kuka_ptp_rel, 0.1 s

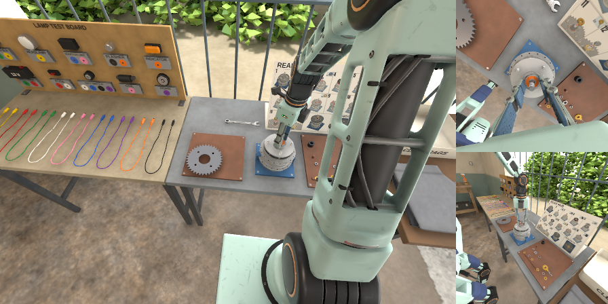R joints -3 26 -4 114 3 40 -59, 469 -5 140, 0 0 -100, 83 -56 0, 36. Torso joints 414. Base. Camera -8 143 710, 57 6 -82, 11 -99 0

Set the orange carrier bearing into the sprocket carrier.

GRIP(50.9)
